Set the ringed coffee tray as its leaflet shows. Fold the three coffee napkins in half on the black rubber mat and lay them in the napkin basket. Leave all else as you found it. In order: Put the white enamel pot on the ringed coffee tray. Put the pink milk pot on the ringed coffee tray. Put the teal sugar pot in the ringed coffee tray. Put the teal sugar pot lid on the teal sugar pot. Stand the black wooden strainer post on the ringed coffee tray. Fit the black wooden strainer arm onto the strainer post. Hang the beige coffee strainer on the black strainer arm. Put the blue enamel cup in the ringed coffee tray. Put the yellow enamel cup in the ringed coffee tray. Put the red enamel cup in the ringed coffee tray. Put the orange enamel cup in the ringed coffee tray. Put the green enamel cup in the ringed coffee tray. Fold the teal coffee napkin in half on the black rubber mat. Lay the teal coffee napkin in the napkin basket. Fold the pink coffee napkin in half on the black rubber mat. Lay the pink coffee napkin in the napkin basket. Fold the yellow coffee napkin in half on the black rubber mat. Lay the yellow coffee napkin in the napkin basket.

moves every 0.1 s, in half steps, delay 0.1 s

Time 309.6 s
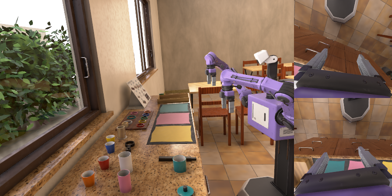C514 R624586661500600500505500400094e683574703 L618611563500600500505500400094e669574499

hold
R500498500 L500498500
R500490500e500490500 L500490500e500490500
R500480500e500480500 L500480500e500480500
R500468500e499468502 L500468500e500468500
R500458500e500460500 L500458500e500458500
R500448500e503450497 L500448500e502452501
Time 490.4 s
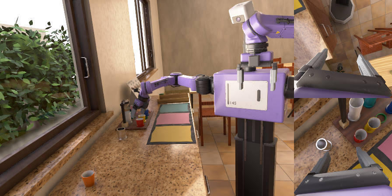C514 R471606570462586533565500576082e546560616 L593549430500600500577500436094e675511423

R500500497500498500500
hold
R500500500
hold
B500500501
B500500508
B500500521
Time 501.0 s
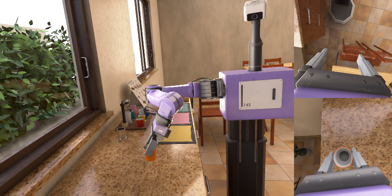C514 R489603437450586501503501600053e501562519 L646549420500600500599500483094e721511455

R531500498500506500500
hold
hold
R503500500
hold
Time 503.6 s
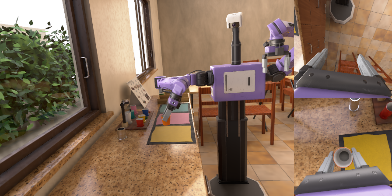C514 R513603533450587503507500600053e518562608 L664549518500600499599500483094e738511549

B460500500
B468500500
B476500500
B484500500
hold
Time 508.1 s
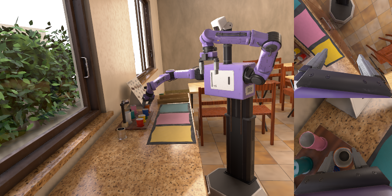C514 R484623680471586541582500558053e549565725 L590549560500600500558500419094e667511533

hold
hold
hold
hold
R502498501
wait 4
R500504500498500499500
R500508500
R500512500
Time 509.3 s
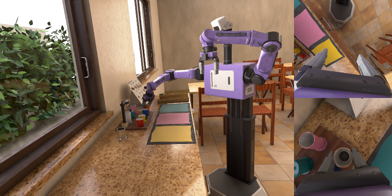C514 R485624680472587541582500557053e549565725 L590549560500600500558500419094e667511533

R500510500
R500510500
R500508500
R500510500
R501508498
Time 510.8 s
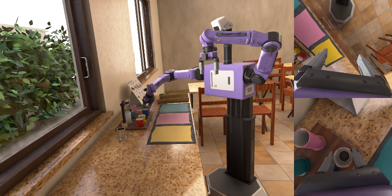C514 R484628680472587541582500557053e549565724 L590549560500600500558500419094e667511533

hold
R502500501500500500520
hold
hold
hold
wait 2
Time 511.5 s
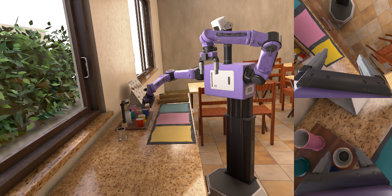C514 R485628680472587541582500557073e549565725 L590549560500600500558500419094e667511533

R500490500
R500476500
R500452500
R503432503
R510418519
R520416541498504499500
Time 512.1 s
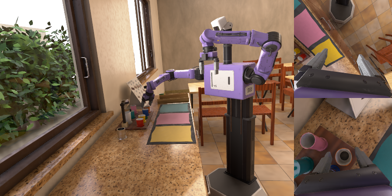C514 R485618681472587541582500557073e550563727 L590549560500600500558500419094e667511533

R532438570495506496500
R540464592494508495500
R547488606494508495500
R550496608493510496500
R550498608491510495500
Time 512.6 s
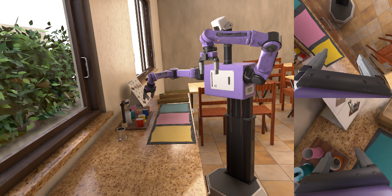C514 R493608699475589538584500554073e565564741 L590549561500600500558500419094e667511533

R551496607492510494511e588508554
R550496608492510494500e590510545
R550496608494510495500
R547498608494510495500
R544498609495508496500
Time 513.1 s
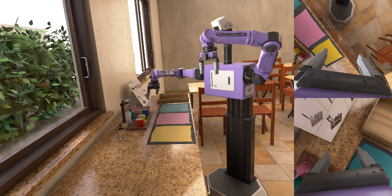C514 R504607723481592534588501547084e586567751 L590549560500600500558500419094e667511533

R543500610495508496500
R540500610494510498500
R537502611494510498500
R534502611495508496500
R532504614497508497500
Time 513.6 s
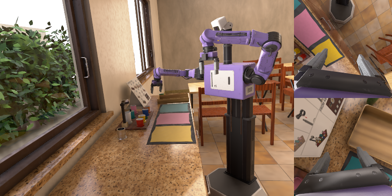C514 R513607748486594530591501541084e601572754 L590549560500600500558500419094e667511533

R529504614497508497500
R527506613498508499500e524526497
R526504611497508500500
R526506614497508500500
R526506614497508497500
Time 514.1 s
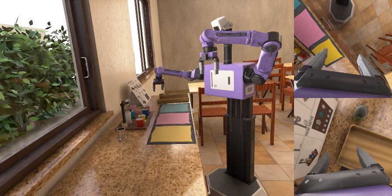C514 R519608774489595528594501535084e607577753 L590549560500600500558500419094e667511533

R526506614498508499500
R524504613498508499500e484512497
R524504613498508499500
R524508610498508499500
R521522599500508500500
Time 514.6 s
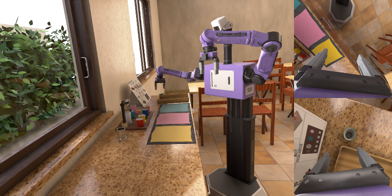C514 R525610800492596526596500530084e603578753 L590549560500600500558500419094e667511533

R516538582500506500500
R510554553
R504560527
R501556508e501522496
R499546502
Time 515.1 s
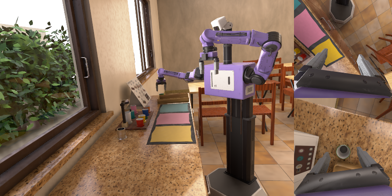C514 R528620815494597525596500526084e600580752 L590549561500600500558500419094e667511533

R498532499
R500520500
R500510500
hold
hold
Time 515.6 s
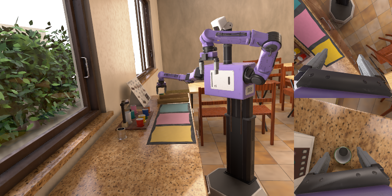C514 R528626815493596525596500526084e600582752 L590549560500600500558500419094e667511533

hold
R500512497
R498524496
R498530496499502502500
R500526497
R500516497
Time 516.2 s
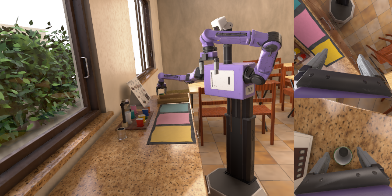C514 R528631814493597525597500526084e600583752 L590549560500600500558500419094e667511533

hold
hold
R500500500
R500500500500500500496
hold
R500500500500500500496
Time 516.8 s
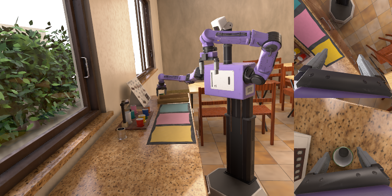C514 R528632814493597525597501525080e600583751 L590549560500600500558500419094e667511533

hold
R500500500500500500496
hold
R500500500500500500496
hold
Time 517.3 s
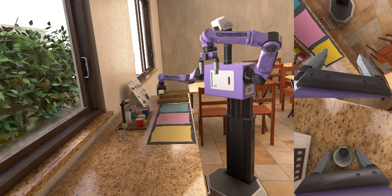C514 R528632814493597525597501525068e600583751 L590549560500600500558500419094e667511533

R500498500500500500496
hold
R501498498500500500496
hold
R500500500500500500496
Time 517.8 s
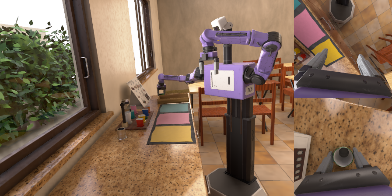C514 R528632814493597525597501525060e600583752 L590549560500600500558500419094e667511533

hold
R500500500500500500496
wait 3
R500500500500500500496
hold
hold
R500490500
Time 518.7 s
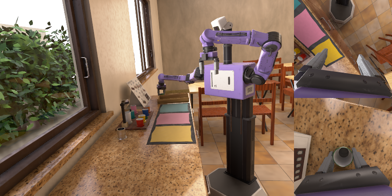C514 R528632814493597525597501525055e600583752 L590549560500600500558500419094e667511533

R500476500e497498500
R500452500e495490503
R501428498e496482505
R499406492e495476506
R495396478
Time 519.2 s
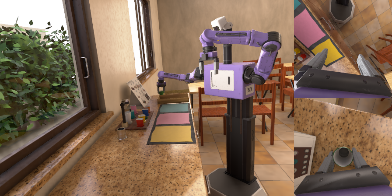C514 R528620814493597525597501525055e600580752 L590549561500600500558500419094e667511533

R490410450500502497500
R487434420
R483462396500504497500
R481482387498504499500
R482494382498504499500
